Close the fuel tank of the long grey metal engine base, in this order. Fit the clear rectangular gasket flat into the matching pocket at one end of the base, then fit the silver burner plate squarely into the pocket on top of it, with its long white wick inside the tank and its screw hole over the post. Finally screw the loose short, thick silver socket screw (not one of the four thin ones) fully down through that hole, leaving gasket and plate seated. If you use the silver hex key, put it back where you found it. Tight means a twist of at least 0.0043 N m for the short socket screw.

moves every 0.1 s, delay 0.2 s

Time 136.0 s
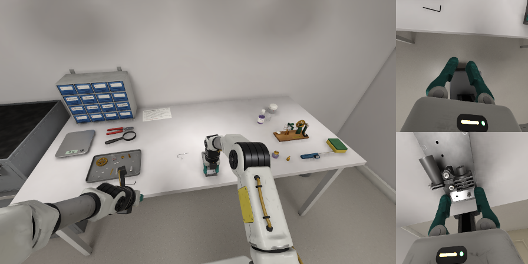C539 R514681393500600500600500510038e530585329 L441645337503587550600499495015e434547253

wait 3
R500500499
hold
R499500499
hold
R498500499
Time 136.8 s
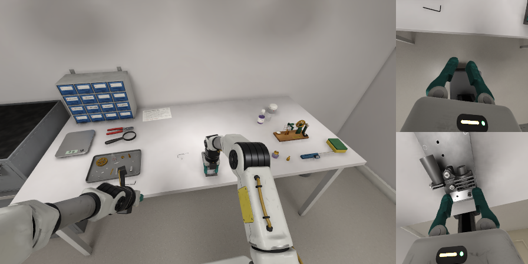C539 R514681393500600500600500510038e530585329 L441645337503587550600499495015e434547253

hold
hold
hold
R500500499
R500498499500500500515
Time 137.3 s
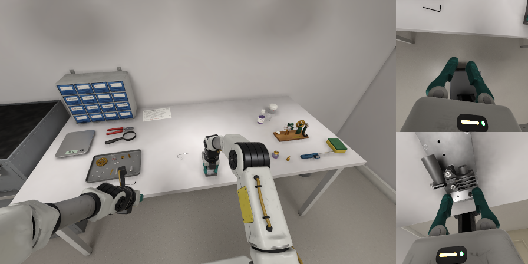C539 R513681393500600500600500510037e530585329 L441645337503587550600499495015e434547253

R500494499
R501490500
R502488501
R502491500
R501495500
